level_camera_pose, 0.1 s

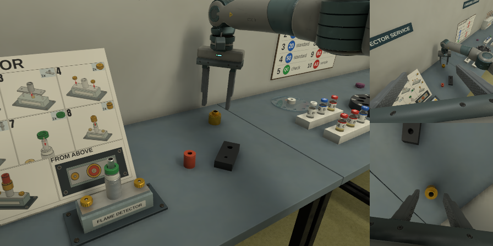R 106 331 779, -1 100 -2, -95 0 33, 62. L -96 -188 320, 13 55 82, 99 -5 -12, 128. Camera 402, 1 46 89, 100 -3 0
R527583445499600498405500533062 L476453330513555582599495488128

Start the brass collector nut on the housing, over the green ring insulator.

R527584446500600500405500531062
